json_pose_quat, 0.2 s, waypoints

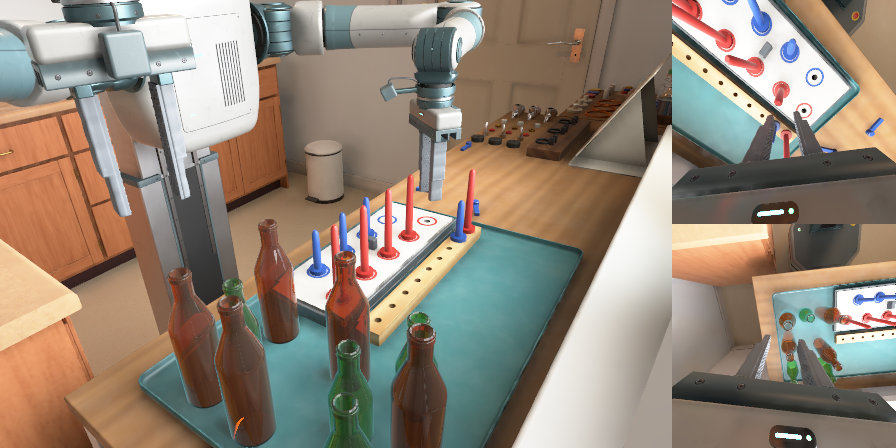R 484 -382 313, 0 0 -100, 26 97 0, 50. L 543 151 130, 0 0 -100, -77 64 0, 36. Base. Camera 909 -606 498, -55 69 -47, 80 60 -5
{"right": {"position": [0.484, -0.382, 0.313], "rotation": [0.002, -0.130, -0.992, 0.001], "gripper": 0.050}, "left": {"position": [0.543, 0.151, 0.130], "rotation": [0.002, -0.424, 0.906, 0.000], "gripper": 0.036}, "base": [0.000, 0.000, 0.000]}

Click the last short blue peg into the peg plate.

{"right": {"position": [0.485, -0.381, 0.313]}, "left": {"position": [0.591, 0.167, 0.134], "rotation": [0.002, -0.424, 0.906, 0.001]}}
